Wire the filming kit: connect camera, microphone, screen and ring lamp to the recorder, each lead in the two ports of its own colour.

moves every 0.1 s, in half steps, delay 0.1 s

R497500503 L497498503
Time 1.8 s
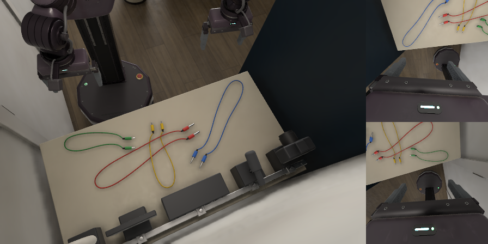C568 R438661337500600500402500478110e379593389 L542659377500600500402500478110e514591448

L499498502
L504502507499498498500
L515508517499496498500
R497498503 L526516526499494498500
L534524534497492497500
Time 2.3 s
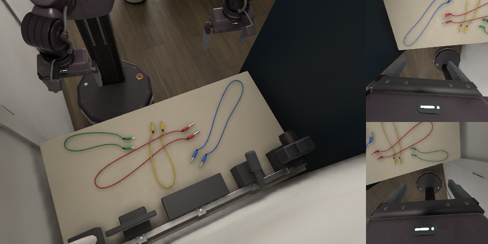C568 R438662337500600500402500478110e379593389 L546661380501600500403501475110e516593450

L542532540496488495500
L546542545498488494500e538534533
L544554546499488496500e543544536
L540566545497488497500e544552540
L535574542496490495500e545560541
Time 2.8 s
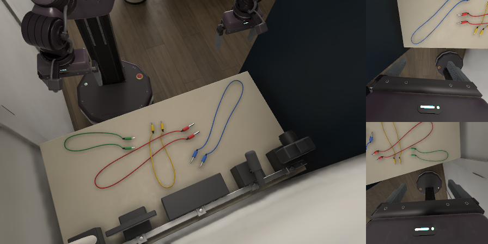C568 R438661337500600500402500478110e379593389 L557673390504600498406503465110e524600460

L525584537496492495500e544568538
L511592526495492495500e542578532
L495596512495496495500e541586526
L480596495493498496500e536590517
L465594481491502496500e531596508
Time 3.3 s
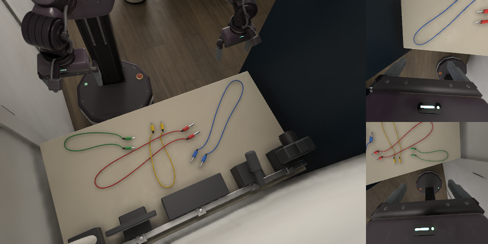C568 R438661337500600500402500478110e379593389 L561698397508599494409505459110e536621471

L451586466489504497500e526598497
L437576451486506496500e521598486
L426562442484510494500e514598477
L418546436480512495500e509594473
L414532431478510496500e502586464
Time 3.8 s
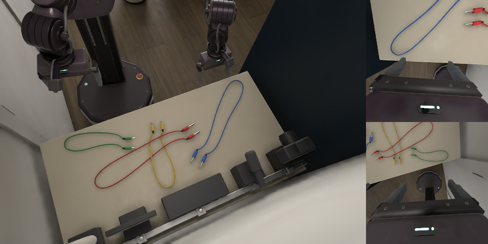C568 R438661337500600500402500478110e379593389 L545720383511598481407503464110e543647470

L411518427478510496500e498578457
L412506431478512496500e493570454
L417498440480512495500e493556458
L425490448481510497500e489548460
L434486456483508499500e490538463
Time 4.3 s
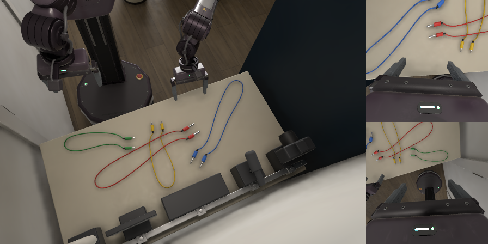C568 R438661337500600500402500478110e379593389 L522724364512591461403501474110e542667460

L445486466487506497500e493526469
L460486476489504499500e494518477
L475490486494502500500
hold
L496498501
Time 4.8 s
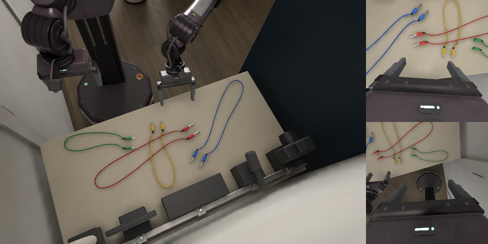C568 R438661337500600500402500478110e379593389 L511721357511587452402500478110e540674452

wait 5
L497496503
hold
L497496503
hold
hold
hold
R497492503e506496498 L499490502e501492502
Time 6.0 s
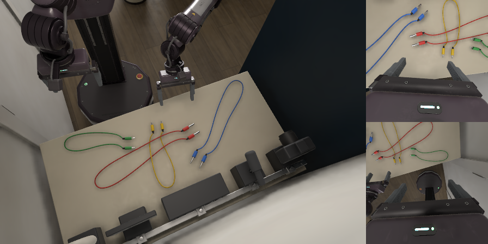C568 R438661337500600500402500478110e379593389 L511721357511587452402500478110e540674452

R497480503e506484498 L499480502e501482502
R497470503e506474498 L496470501e500472500
R497462503e508466500 L496460501e499466498
R496452501e511462501 L497450503e499460498
R496444501e514458504 L497444503e499458496
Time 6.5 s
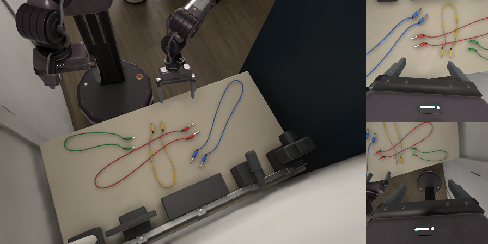C568 R438654337500600500402500478110e379585390 L511713357511587452402500478110e540665452

R497448503e511458503 L498446501e499458496
R497456505e508460500 L498454501e499460498
R497460503e506462498 L496458501e500462500
R496456501e508462500 L496454501e499460498
R496454501e508462500 L497454503e499460498
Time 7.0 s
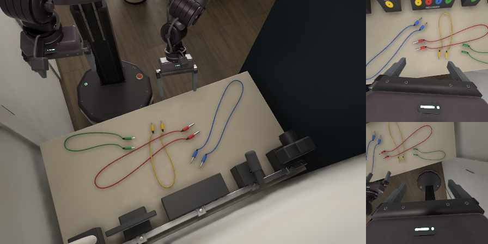C568 R438640337500600500402500478110e380572390 L511700357511587452402500478110e540652452

R497456503e508462498 L499456502e500460500
R497458503e506462498 L499458502e500460500
R497460503e506462498 L498458501e500460500
R495458504e506462498 L496456501e499462498
R497456503e508462498 L496454501e499462498
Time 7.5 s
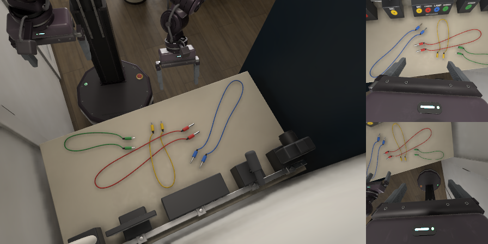C568 R438628337500600500402500478110e380560390 L511688357511587452402500478110e540640452

R497456503e508462500 L497454503e499460498
R497460503e506464498 L499458502e500462500
R497460503e508464498 L499458502e500462500
R497462503e505464496 L496460501e500462500
R495470504e502466491 L496468501e499462502
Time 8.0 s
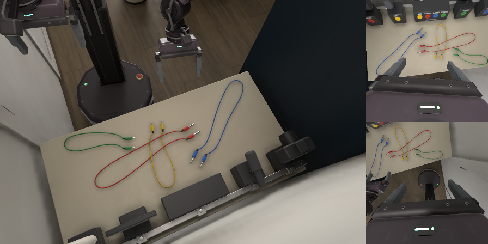C568 R438616337500600500402500478110e380548390 L511676357511587452402500478110e540628452

R495482504e502478493 L497480503e499476502
hold
R496498501
L498496501
hold
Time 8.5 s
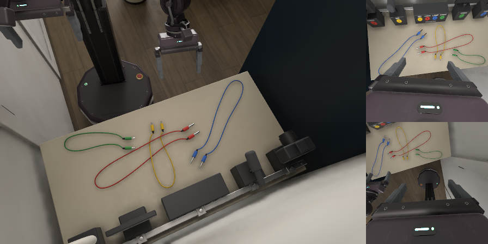C568 R438613337500600500402500478110e379545389 L511673357511587452402500478110e540625452

hold
hold
B504500505
B511501513
B519503522
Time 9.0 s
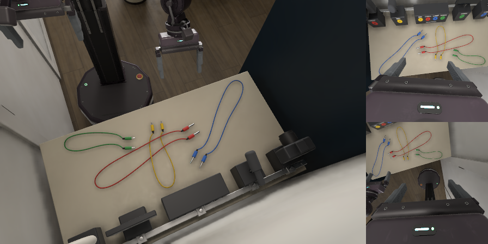C568 R439613337500600500403500477110e379545389 L512672358512587452403500477110e540625452

B526504530
B533505538
B538506544
B541507548
B543507551
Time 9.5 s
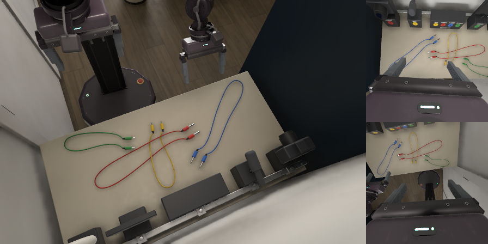C568 R464614325500600500407500464110e396545371 L533673356518587454407500464110e546626454

B543507552
B543507552
B542507550
B539507546
B534506541
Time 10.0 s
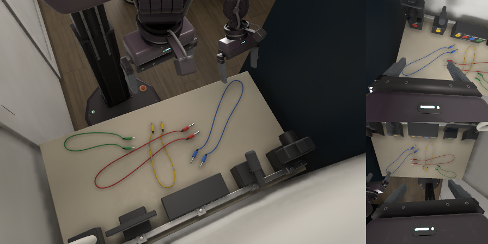C568 R501613317500600500416500446110e424545348 L562673361527587458416500446110e556625460

B529504534
B523503526
B515502518
B507501509
hold
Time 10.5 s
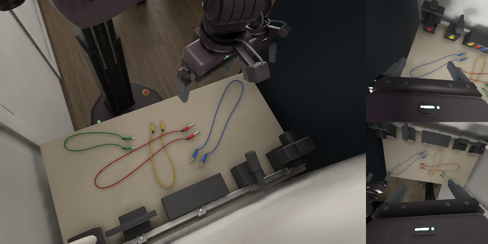C568 R521613315500600500422500437110e443545336 L577673365531587462422500437110e561625464

hold
hold
hold
hold
hold
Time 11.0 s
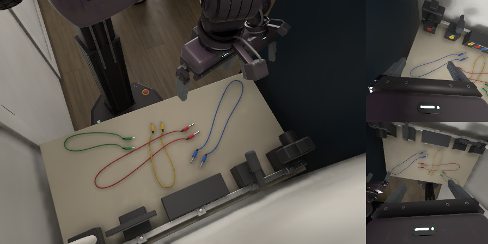C568 R520613315500600500422500437110e444545336 L577673365531587461422500437110e561625464

hold
hold
R492502502500498500460
R493518504499494498460
R496540507497486497460
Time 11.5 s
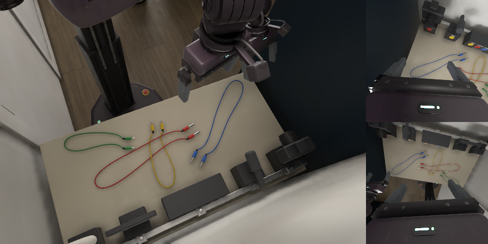C568 R521614315500600500423500436110e444545336 L577672365531587461422500437110e561625464

R496564509495478495500
R497582513495472495460
R497592518496468493460
R497596519495464491462
R497596519495464491500 L496498501
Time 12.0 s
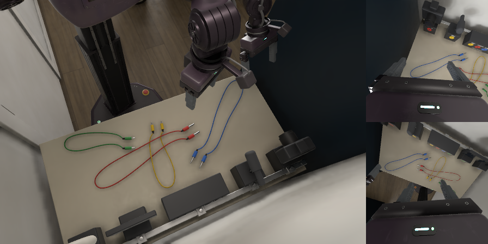C568 R521635319505600496441500419070e441551325 L577673365531587461422500437110e561625464

R495598520496464493500
R498598521495464491500
R498598521497466490500
R497598519497466490500
R497598519497464490500e520544482
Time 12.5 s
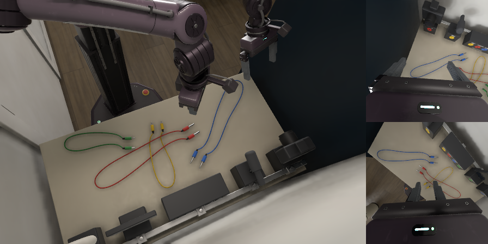C568 R521666325516599496476500403032e443564313 L577673365531587461422500437110e561625464

R497598519499464490500e523544487
R497596519499466490500e523550487
R496596522499466490500
R498598521500464492500e518580476
R498598521502464491500e505602465
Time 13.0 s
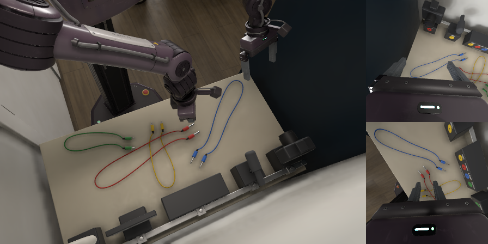C568 R521691330524597501507500400032e448575310 L577673365531587461422500437110e561625464

R496598522504466491500e495606468
R495596520501466489500e494610479
R496594522501464489500e490610486 Le501502496
R497588519502466493500e488602495
R496580516502468493500e495588505
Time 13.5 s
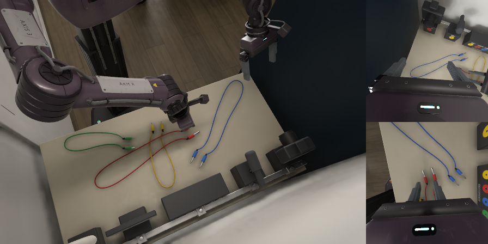C568 R521719336529595513539500408032e447604303 L577672365531587461422500437110e561626463

R494560510501474496500e498564509
R497538505501482498500e503538510
R499516502502490499500e504516507
R496504501
hold
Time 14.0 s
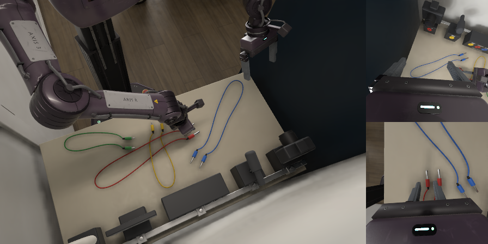C568 R521731338528594519555500417032e446618305 L577673365531587462422500437110e561625464

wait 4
R494496502
hold
hold
hold
R496516499
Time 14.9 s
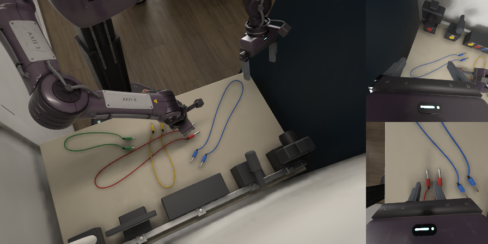C568 R521731338528594519555500417032e445618304 L577673365531587461422500437110e561625464

R496536499
R496542501499502498500
R498536501
R498528501
R498520501
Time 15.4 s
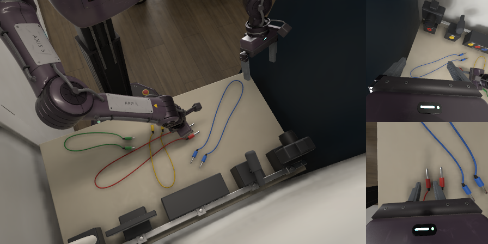C568 R521740338529594519555500416032e446624307 L577673365531587462422500437110e561625464

hold
R496502501
R498498501498500501468
hold
R498498501500500500500
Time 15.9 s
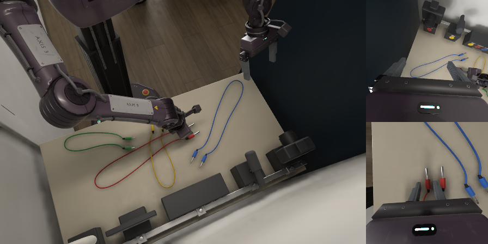C568 R521743338529594518555500416032e447626308 L577673365531587461422500437110e561625464

hold
hold
hold
hold
hold
R494478502500502500500
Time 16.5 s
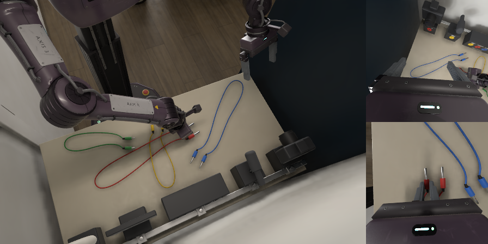C568 R521742338529594518555500416012e447626308 L577673365531587461422500437110e561625464

R494458502500508500500e483488484
R498450499500518500500
R497450497500528500500
R498456492500534500500
R498468486500536500500
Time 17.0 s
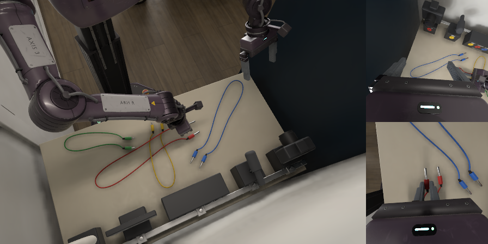C568 R521732338531594514543500410012e442623304 L577673365531587461422500437110e561625464

R498480480500536500500
R499490473500536500500
R498496471499536498500
R498498469499536498500e496506499
R497498468500536500500
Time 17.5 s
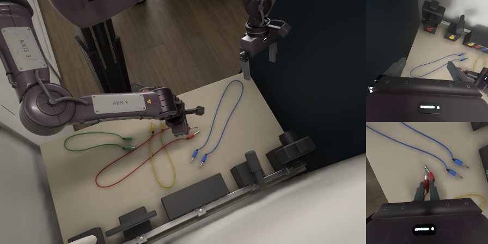C568 R521728331534594503509500400012e438624302 L577673365531587461422500437110e561625464

R497498468500536500500
R498500469500536500500
R496500470500536500500
R498498469500536500500
R495498468500536500500e505506505
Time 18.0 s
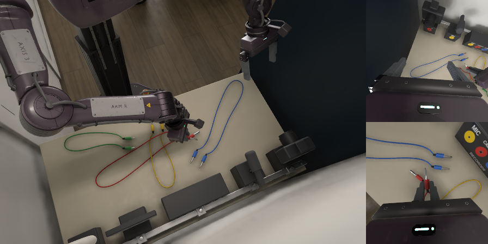C568 R521728323533594491474500403012e436626302 L577673365531587461422500437110e561625464

R496498470499536498500
R496498470499536498500
R495498468500536500500
R496498470500536500500
R496500470500536500500
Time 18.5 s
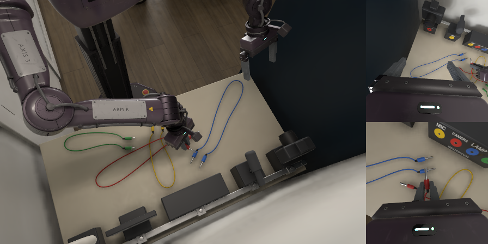C568 R520728314528594480442500419012e437629303 L577673365531587461422500437110e561625464

R496500470500536500500e516508512
R497502468500536500500e521508515
R502508464498536501500e524510518
R506516463500534500500
R510520462500532500500
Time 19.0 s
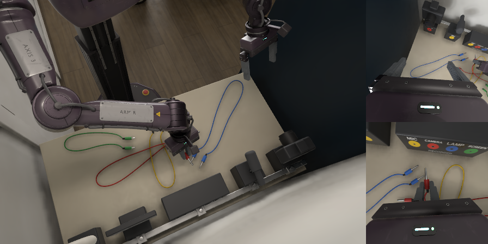C568 R521729304519594471417500444012e440632306 L577673365531587462422500437110e561625464

R512516461500522500500
R511506466499512498500
R506500478
hold
hold
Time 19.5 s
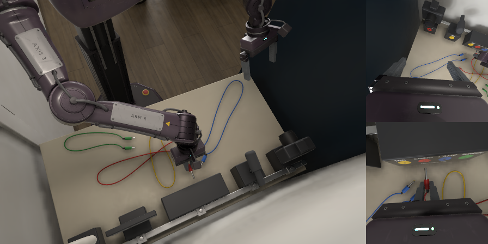C568 R524733295514594469408500460012e446634311 L577673365531587462422500437110e561625464

hold
hold
R502500493
R506500484
R506500484
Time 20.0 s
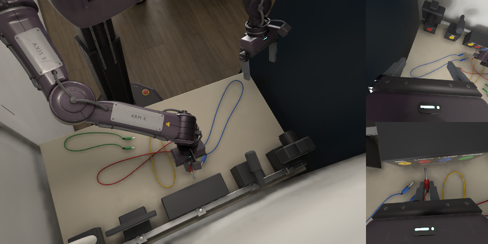C568 R524733294514594469409500459012e446634311 L577673365531587461422500437110e561625464

R504498484
R503498487
R501498489
R500498494
hold
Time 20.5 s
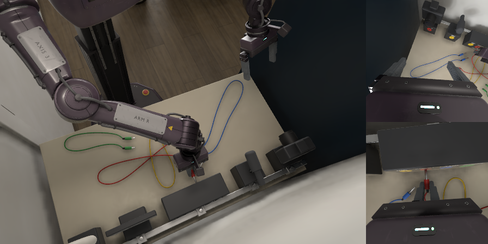C568 R526733290514594469409500459012e448634313 L577673365531587461422500437110e561625464

hold
R500496494
R502496485
R505496482
R505496480
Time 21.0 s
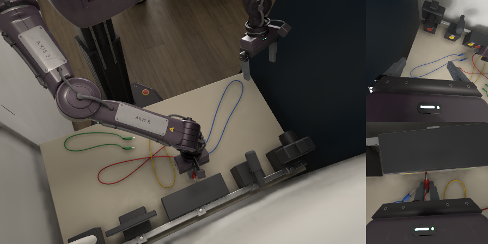C568 R527733288514594469409500459012e449634314 L577673365531587461422500437110e561625464

R507496479
R508494475
R509492473
R509492473
R507492479
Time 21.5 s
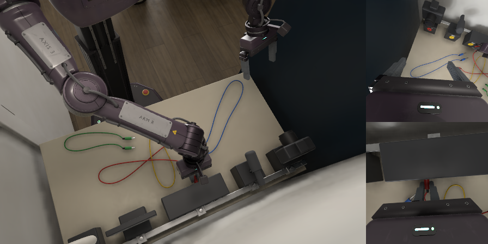C568 R529733284513595470409500459012e453634317 L577672366531587461422500437110e561625463

hold
hold
hold
R502492485
R500494492
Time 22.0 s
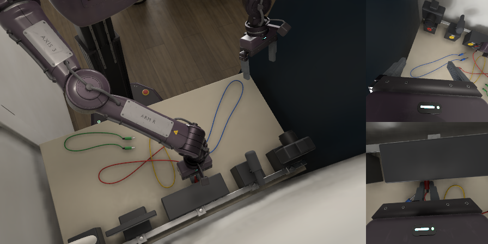C568 R529733284513595471409500459012e454634318 L576672366531587461422500437110e561626463

R497496497
R496496501
R495496504
hold
hold
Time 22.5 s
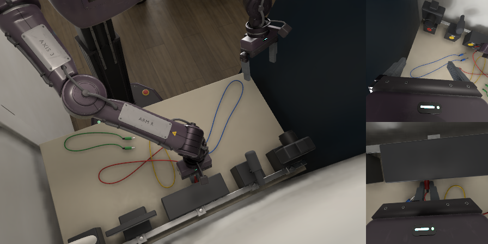C568 R529733284514594469409500459012e451634315 L577673365531587462422500437110e561625464

R494496502498500501518
hold
hold
hold
R495496504 L496498501500500500460
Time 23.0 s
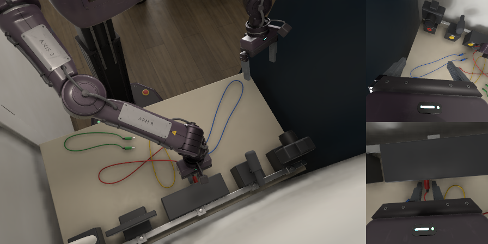C568 R529733285514594469409500459031e451634315 L577673365531587461422500437110e561625464

R492488515e498490494 L498498501500500500460
R485474529 L498498501500500500460
R478460546
R472452556 L496498501500500500460
R474458549 L494498502500500500460
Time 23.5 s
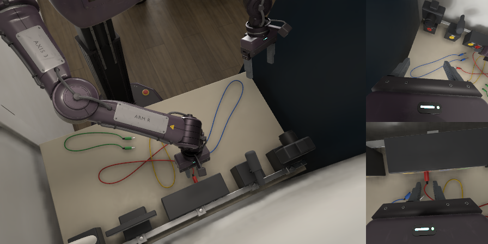C568 R526728291514594468409500459030e447632311 L577673365531587461422500437082e561625464

R479470535 L496498501500500500465
R487484520
R495494505
hold
hold
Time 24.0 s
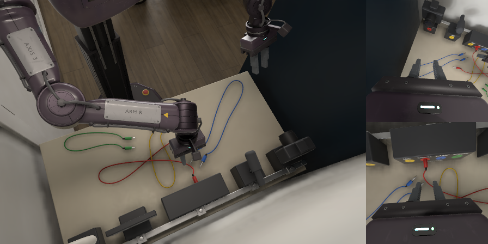C568 R522721299514594468409500459030e443630307 L577673365531587461422500437032e561625464

hold
hold
L494496502
hold
hold
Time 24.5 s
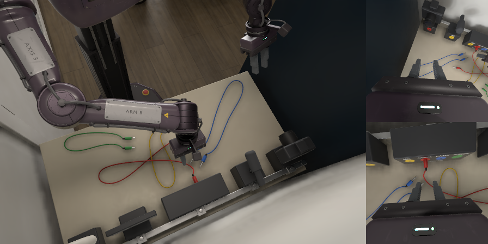C568 R523721299514594468409500459030e443630307 L577672365531587461422500437032e561625464

hold
L496498501 B501498495
B504494482
B508488464
B511483449
B512480442
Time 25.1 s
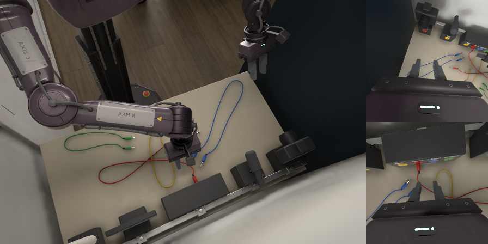C568 R515720292512594467406499465030e436630304 L573672356528587459419499442032e563625453

B512480443
B510483451
B507488465
B503495484
hold
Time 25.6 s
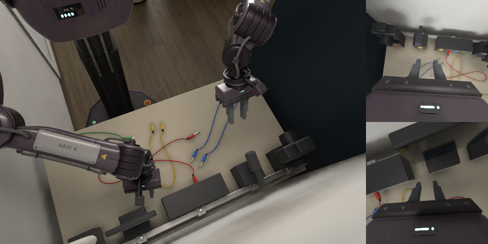C568 R484721267506594466401500483030e410630296 L553672318521587456409500459032e563625419

hold
hold
hold
hold
L491496496499500498500
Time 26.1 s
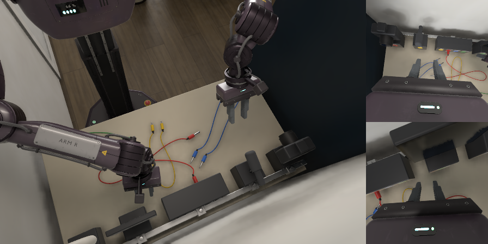C568 R485721269505594466401500484030e410630297 L554673320520587455409499459032e563625418

hold
L500498506
hold
L499498502
L495498497
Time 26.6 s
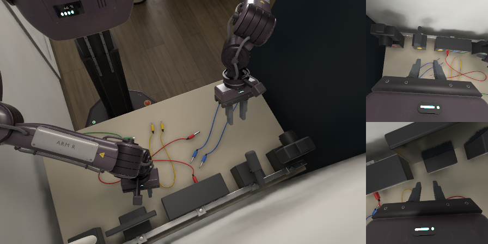C568 R485721269505594466401500484030e410630297 L554672319520587455409500459032e563625418

L493502490496498499500
L492506477492496500500
R496498501 L489508468490496501500e495516483
L489512460485492500500e495516481
L488516451483488499500e497518480
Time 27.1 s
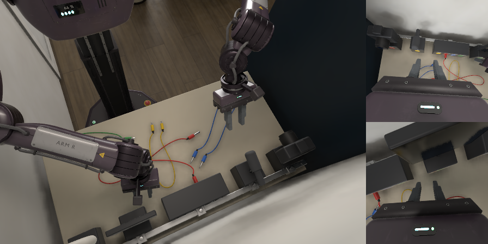C568 R484721268505594466401500484030e410630297 L552674314521585451410498457032e563627417

L487520447481486499500e492526479
L487522446479482500500e490530478
L487528447479476498500e487532475
L489530453479472498500e484534473
L490536463483468499500e483534469
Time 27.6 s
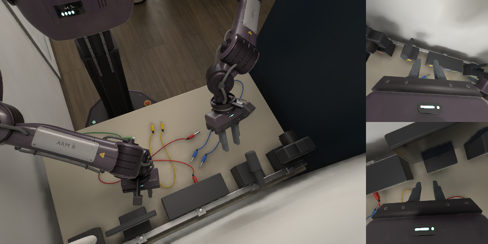C568 R484721268505594466401500484030e410630297 L550681299531574441418490444032e560634411

L492542477485464498500e479536471
L490546493489460497500e477536471
L488554510493456498500e477534469
L484554523497456497500e474532468
L479556537501456498500e474532468
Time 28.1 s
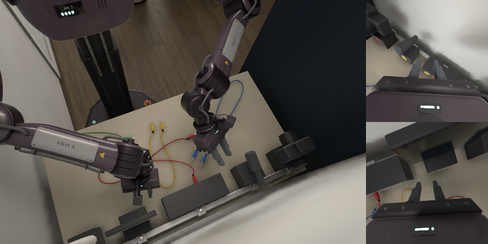C568 R484721268505594466401500484030e410630297 L548694294553567448443483420032e555644403

L474558549504454499500e472532468
L469554559506456498500e472528468
L463552567508460500500e472526473
L461546567509462502500e472526475
L459542568509464502500e471524477
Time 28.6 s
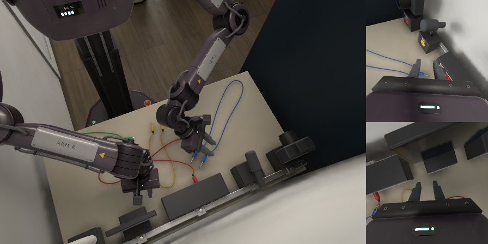C568 R484721268505594466401500484030e410630297 L541710308570568478480488403032e548651396

L458536564511468503500e473520478
L458532559511474503500e476518480
L465524551509478502500e479516485
L470518542507482502500e483512490
L475512530505488503500e485510492
